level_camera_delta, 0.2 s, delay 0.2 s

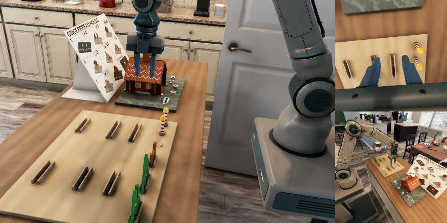R -54 329 880, -1 100 1, 99 1 -17, 37. Base. Camera 513, 3 47 88, 100 -6 0

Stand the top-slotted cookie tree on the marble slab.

R504514395500500500500 B500500500
